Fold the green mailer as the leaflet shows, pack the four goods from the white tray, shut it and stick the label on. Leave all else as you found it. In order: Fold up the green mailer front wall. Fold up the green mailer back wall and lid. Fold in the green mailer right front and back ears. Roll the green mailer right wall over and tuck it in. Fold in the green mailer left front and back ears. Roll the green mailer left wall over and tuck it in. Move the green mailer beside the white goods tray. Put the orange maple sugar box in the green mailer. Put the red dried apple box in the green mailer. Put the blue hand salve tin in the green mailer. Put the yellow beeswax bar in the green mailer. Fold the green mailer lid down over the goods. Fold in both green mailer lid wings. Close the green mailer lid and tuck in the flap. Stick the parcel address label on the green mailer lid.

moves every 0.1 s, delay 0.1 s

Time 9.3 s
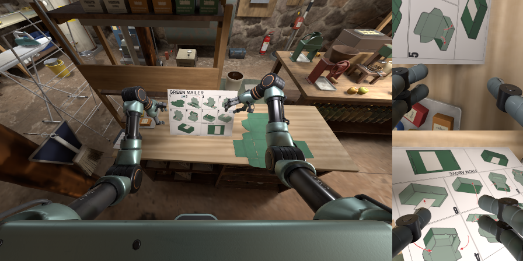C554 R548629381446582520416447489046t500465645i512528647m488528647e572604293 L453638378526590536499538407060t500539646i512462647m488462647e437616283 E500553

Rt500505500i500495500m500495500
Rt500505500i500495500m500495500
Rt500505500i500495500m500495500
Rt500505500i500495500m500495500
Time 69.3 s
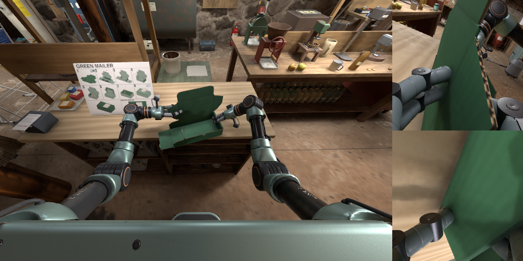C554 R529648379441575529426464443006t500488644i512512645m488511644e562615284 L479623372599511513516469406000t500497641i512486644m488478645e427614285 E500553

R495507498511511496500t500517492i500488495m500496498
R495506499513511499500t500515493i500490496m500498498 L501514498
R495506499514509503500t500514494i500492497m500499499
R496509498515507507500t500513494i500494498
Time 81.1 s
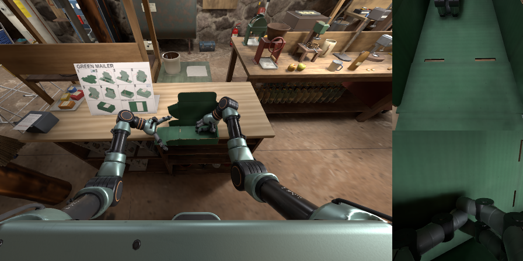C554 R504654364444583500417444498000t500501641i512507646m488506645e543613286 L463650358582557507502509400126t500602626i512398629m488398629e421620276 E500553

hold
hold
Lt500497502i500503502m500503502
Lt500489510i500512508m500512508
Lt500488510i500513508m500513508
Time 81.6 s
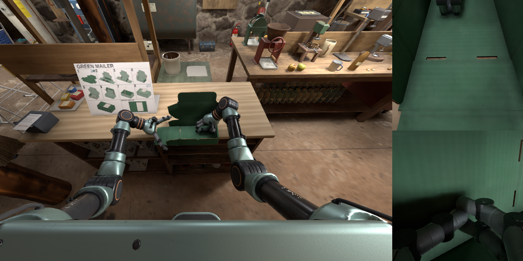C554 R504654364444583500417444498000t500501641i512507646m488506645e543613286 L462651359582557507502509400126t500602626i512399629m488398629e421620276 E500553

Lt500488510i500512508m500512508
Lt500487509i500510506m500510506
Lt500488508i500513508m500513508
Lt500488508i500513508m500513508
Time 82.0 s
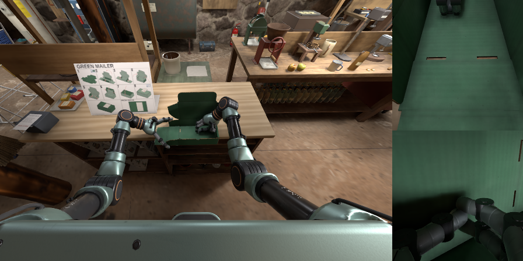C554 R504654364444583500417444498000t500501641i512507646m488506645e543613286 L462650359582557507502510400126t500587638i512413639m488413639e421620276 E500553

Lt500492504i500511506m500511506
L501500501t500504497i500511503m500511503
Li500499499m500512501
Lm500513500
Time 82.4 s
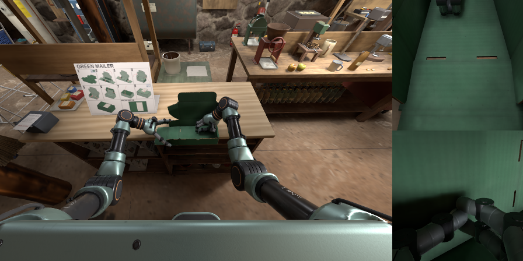C554 R504654364444583500417444498000t500501641i512507646m488506645e543613286 L462650359582557507502510400126t500578644i512427646m488427646e421620276 E500553

Lm500512500
Lt500492505i500508503m500502501
Lt500477509i500521505m500511503
Lt500463510i500532506m500522503
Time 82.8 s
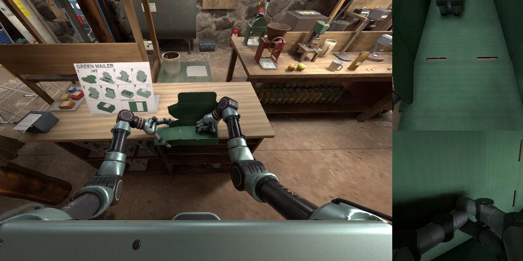C554 R504654364444583500417444498000t500501641i512507646m488506645e543613286 L463650359582557507502510400126t500583641i512425645m488439646e421620276 E500553

Lt500463507i500531504m500531502
L500501501t500473503i500526502m500521501
Lt500475497i500528496m500518496
Lt500481493i500523493m500514494
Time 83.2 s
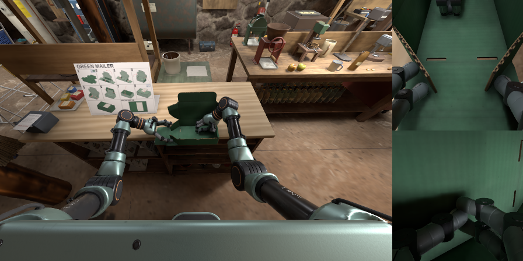C554 R504654364444583500417444498000t500501641i512507646m488506645e543613286 L463650359582557507502509400074t500548651i512452651m488462649e421620276 E500553

Lt500484492i500524491m500518493
Lt500488493i500510495m500511496
L501500501t500500498i500499500m500501500
Lt500511501i500489502m500491502
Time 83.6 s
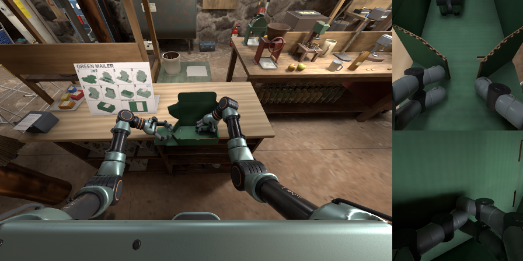C554 R504654364444583500417444498000t500501641i512507646m488506645e543613286 L463650359582557507502509400029t500526645i512479644m488481643e421620276 E500553

Lt500517503i500486503m500487504
Lt500511502i500493502m500493503
Lt500497500i500506501m500506501
hold
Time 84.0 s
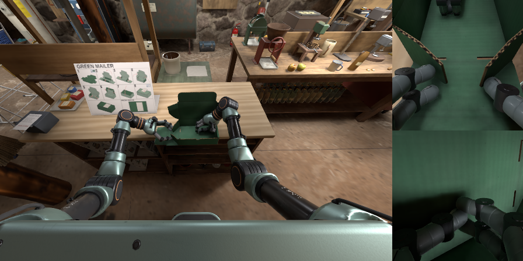C554 R504654364444583500417444498000t500501641i512507646m488506645e543613286 L463650359582557507502509400050t500537645i512469646m488473646e421620276 E500553

L501500501
Lm500503500
Lt500499500i500502499
Li500501499m500499500
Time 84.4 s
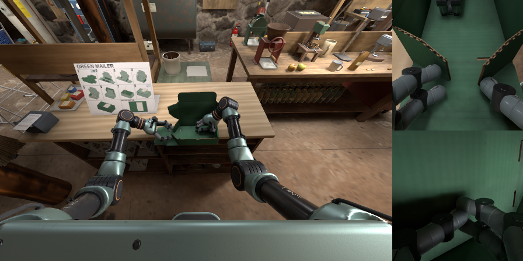C554 R504654364444583500417444498000t500501641i512507646m488506645e543613286 L463650359582557507502509400037t500532645i512476647m488481646e421620276 E500553

L501501501
Li500501500
L501500500
hold
L501500501
hold
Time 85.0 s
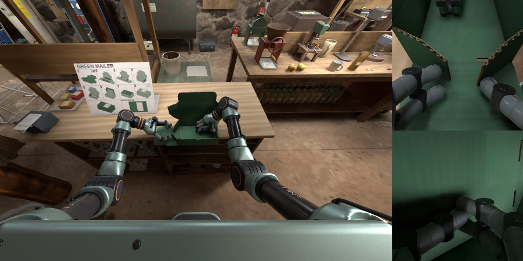C554 R504654364444583500417444498000t500501641i512507646m488506645e543613286 L463650359582557507502509400037t500532645i512476646m488480646e421620276 E500553

hold
hold
hold
hold
hold
L502500501
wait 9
L502501500
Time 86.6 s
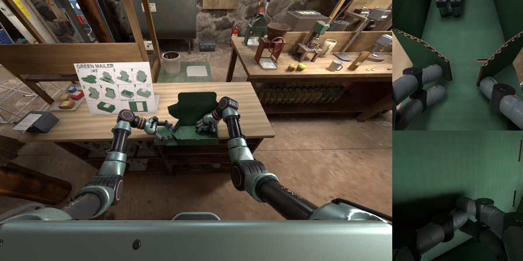C554 R504654364444583500417444498000t500501641i512507646m488506645e543613286 L463650359582557507502509400036t500532645i512477646m488480646e422620276 E500553

hold
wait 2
Lt500501500i500499500
Lt500503501i500495501m500494501
L500500501t500505501i500489501m500487501
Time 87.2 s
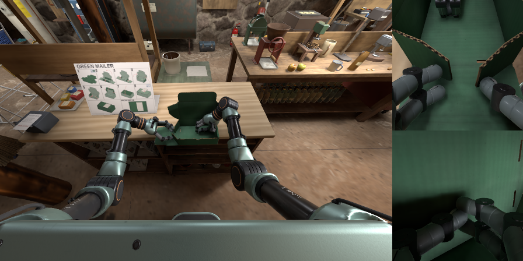C554 R504654364444583500417444498000t500501641i512507646m488506645e543613286 L464650359582557507502510400037t500532645i512476646m488480646e422620276 E500553

Lt500506500i500487500m500484500
Lt500505500i500489500
Lt500504500i500492500
Li500495500
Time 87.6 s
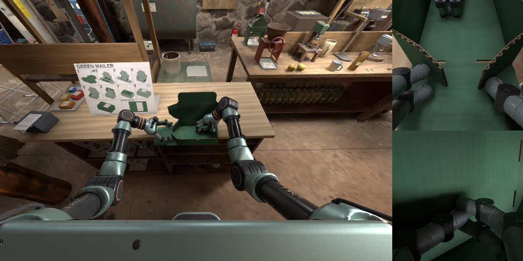C554 R504654364444583500417444498000t500501641i512507646m488506645e543613286 L464650359582557507502509400057t500538646i512463647m488465646e422620276 E500553

Lm500499500
L505501501i500499499
L515500501t500498499i500501499m500502500
L524500501t500494499i500505500m500504500
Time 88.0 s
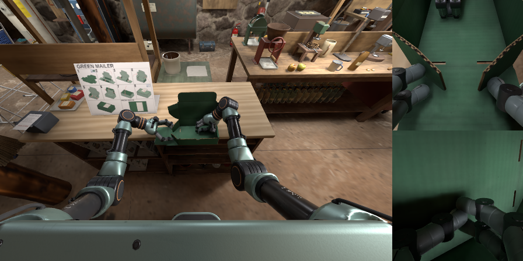C554 R504654364444583500417444498000t500501641i512507646m488506645e543613286 L465650359582557507502510400061t500539646i512460646m488463646e422620276 E500553

L528500502t500494499
L529500502t500494500i500505501m500503500
L529499501t500495500i500506500m500503500
L528499501t500498500i500503500m500501500
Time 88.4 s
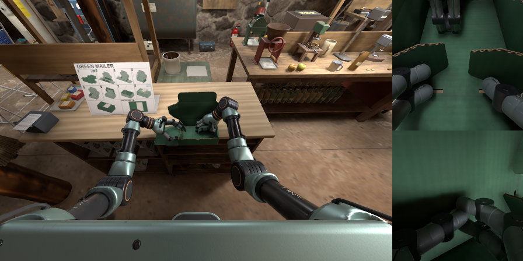C554 R504654364444583500417444498000t500501641i512507646m488506645e543613286 L476650359582557507502510400049t500533645i512466646m488467646e429621276 E500553

L528500501t500502500i500499500m500499500
L523500501t500504500m500498500
L513500501i500497500m500497500
L499500500t500503501i500497500
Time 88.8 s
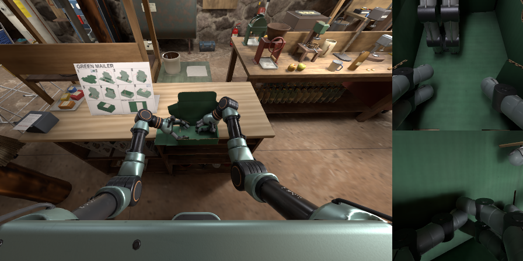C554 R504654364444583500417444498000t500501641i512507646m488506645e543613286 L485649359582557507501510400048t500533645i512468646m488467646e437622276 E500553

L478497499t500503501i500497500
L461495499m500498500
L453493500
L457495495502499501500
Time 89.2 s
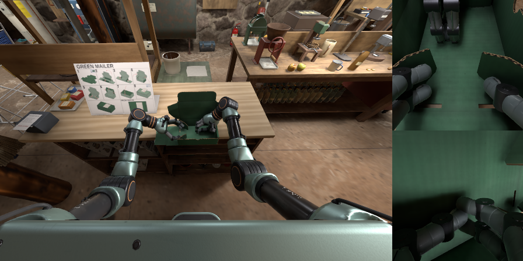C554 R504654364444583500417444498000t500501641i512507646m488506645e543613286 L475648359582557507502509400054t500536646i512465646m488465646e432622276 E500553

L469500482508496503500t500502500i500498500m500499500
L480505469513493504500m500499500
L485506463516492504500
L485507463517493504500
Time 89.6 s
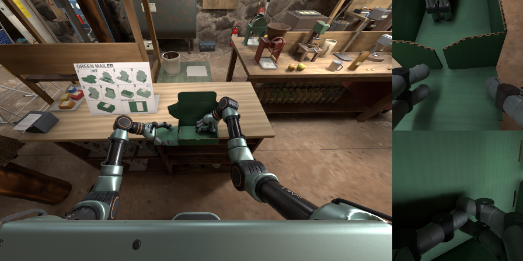C554 R504654364444583500417444498000t500501641i512507646m488506645e543613286 L464648352579559517506520402056t500537646i512464646m488464646e419625264 E500553

L485509464516493504500
L484512465516493504500
L484517465516493505500
L485523468516493505500
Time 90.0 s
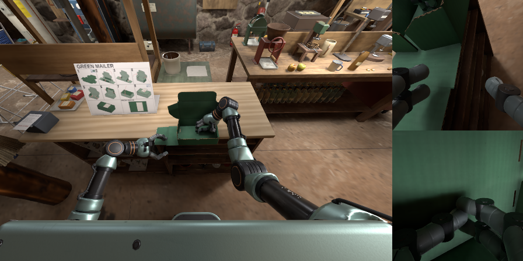C554 R504654364444583500417444498000t500501641i512507646m488506645e543613286 L456652336571557542515546412057t500538646i512463646m488464646e407626236 E500553

L485533473515493504500
L487542481513493503500
L490549494511494503500
L495543504508496503500
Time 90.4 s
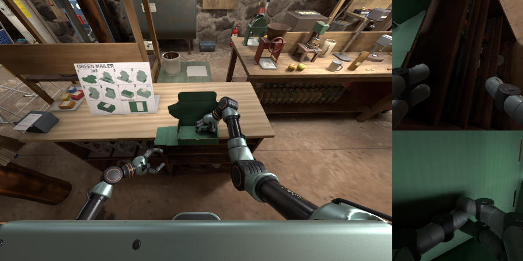C554 R504654364444583500417444498000t500501641i512507646m488506645e543613286 L451666326563550559520563425057t500538646i512463646m488464646e404621215 E500553

R499515498 L498527506
L500508503
hold
hold
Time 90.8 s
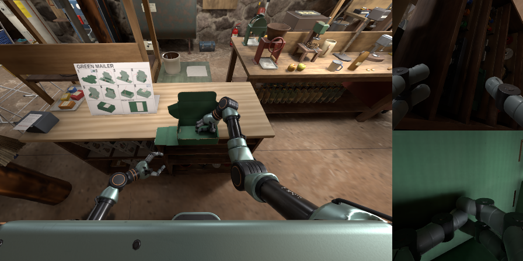C554 R504654364444583500417444498000t500501641i512507646m488506645e543613286 L449675327561548564520568430057t500538646i512463646m488464646e410624215 E500553

L500500518t500504500i500496500m500496500
L499498532500499500500
L496489534
L493478525
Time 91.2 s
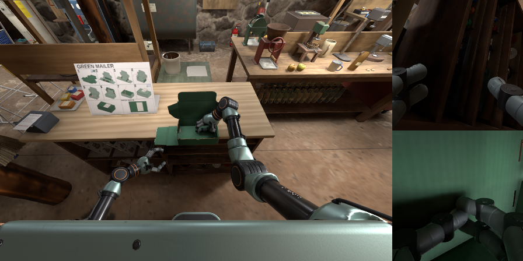C554 R504654364444583500417444498000t500501641i512507646m488506645e543613286 L449674335560547564521568430063t500541646i512460646m488461646e412626220 E500553

L493469516
R499515498 L496465511500501499500
L500462509500501498500i500499501
L506462508501502498500
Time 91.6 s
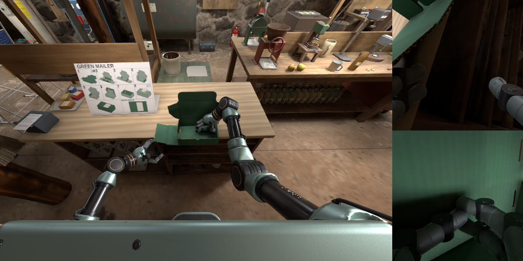C554 R504654364444583500417444498000t500501641i512507646m488506645e543613286 L447661341561547564521568430064t500541646i512460646m488460646e407625225 E500553

L514465506502503497500
L520469505501503496500
L526474502496503494500
L530480499491502493500
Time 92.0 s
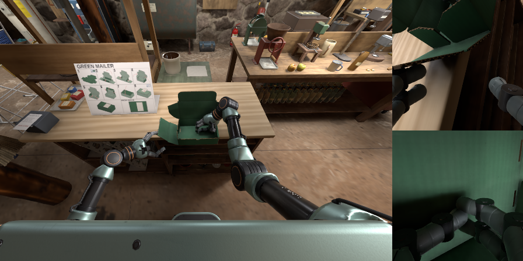C554 R504654364444583500417444498000t500501641i512507646m488506645e543613286 L453647342565544562522567429064t500541646i512460647m488460646e404624228 E500553

L532485497490497491500
L531490497490491491500
L528494496492487491500i500501499
L522496497495486492500
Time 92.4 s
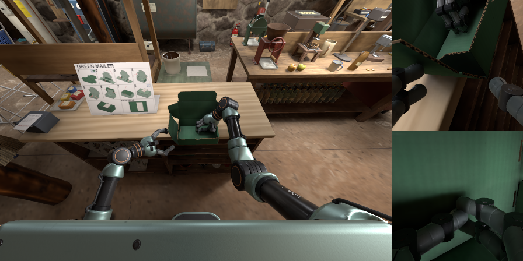C554 R504654364444583500417444498000t500501641i512507646m488506645e543613286 L466641341566544561535554423065t500541646i512458647m488460646e416629228 E500553

L513498499498490495500
Li500502500
hold
Rt500497502
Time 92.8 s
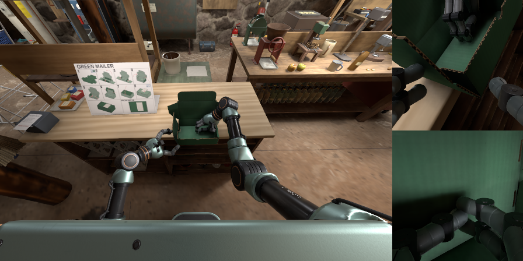C554 R504654364444583500417444498000t500501641i512507646m488506645e543613286 L470640340561541567547549427065t500541646i512459646m488460646e430631223 E500553

Li500502500
hold
L501502502
hold
hold
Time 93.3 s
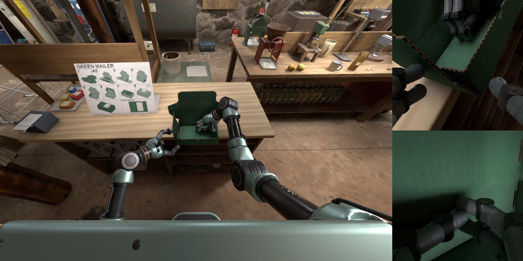C554 R504654364444583500417444498000t500501641i512507646m488506645e543613286 L470640340561541567547549427065t500541646i512459646m488460646e430631223 E500553

hold
L502500511497501503500t500502500i500501500m500498500
L505499519494503506500
L507498520494507509500
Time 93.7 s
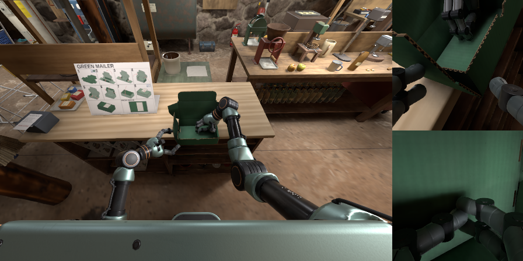C554 R504654365444583500417444498000t500501641i512507646m488506645e543613287 L471640342561544566545549425066t500542646i512459646m488459646e431631225 E500553

L508499513494512511500i500500501
L507499509494514512500i500499501
L507499508494514512500
L507500508493513513500
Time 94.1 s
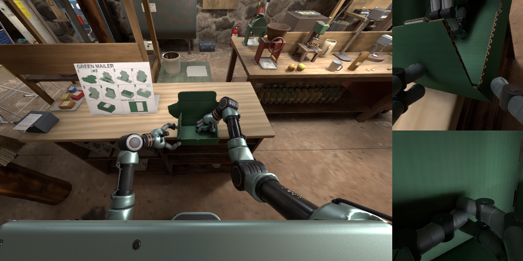C554 R504654364444583500417444498000t500501641i512507646m488506645e543613286 L474640346562557554528548417068t500543646i512459647m488458646e435632240 E500553

L508501507492512513500
L508503505492510510500
L507506504492509507500
L506508503494509505500i500501500
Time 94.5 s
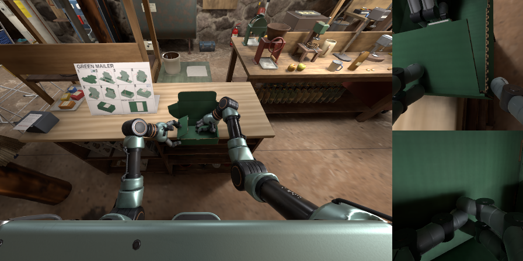C554 R504654364444583500417444498000t500501641i512507646m488506645e543613286 L476639348559572537504542409069t500543646i512457647m488457646e441630254 E500553

L507510503495510504500
L509512503495510504500m500501502
L510512503494511504500m500501503
L510513502496514505500m500501504
